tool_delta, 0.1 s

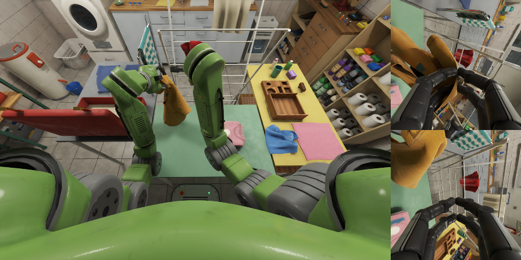R 5 361 457, -6 65 76, 3 -76 65, 0, tips 19 -8 146, 18 6 146, -18 8 145, -18 -6 145. L -147 384 460, 14 56 82, -20 -79 58, 0, tips 18 9 145, 18 -6 143, -18 -7 144, -18 7 144. Base. Head 0 62. Camera 1603, 0 88 47, 100 0 0

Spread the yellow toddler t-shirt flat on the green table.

R500500500t500502499i500497499m500497499r500503500 L500500500t500480489i500528482m500528482r500472482 B500500500
